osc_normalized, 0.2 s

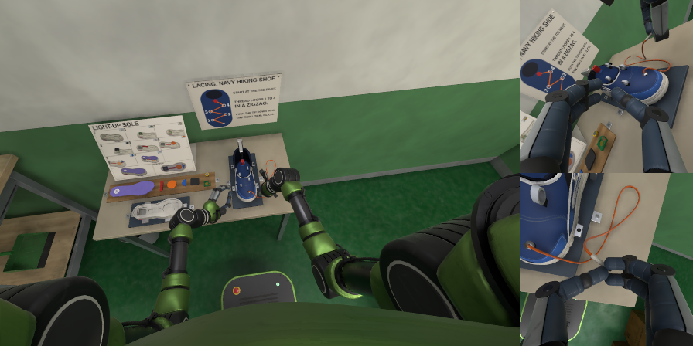R 533 -119 96, 44 -11 -89, 35 -89 29, 0, tips 0 -6 128, 12 6 131, -12 4 129. L 509 74 158, 79 -58 -21, -48 -37 -79, 12, tips 0 15 145, 12 -14 147, -12 -14 147. Base. Head -8 60. Camera 99 -9 1003, 49 -7 -87, -14 -99 0

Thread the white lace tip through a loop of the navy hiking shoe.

[-0.012, 0.047, 0.065, -0.064, -0.080, 0.198, 1.00, 0.000, 0.000, 0.000, 0.000, 0.000, 0.000, 0.000, 0.000, 0.000, 0.013, -0.086, -0.049, -0.089, 0.006, 0.042, 0.80, 0.000, 0.000, 0.000, 0.000, 0.000, 0.000, 0.000, 0.000, 0.000, 0.000, 0.000, 0.000, 0.000, 0.000]
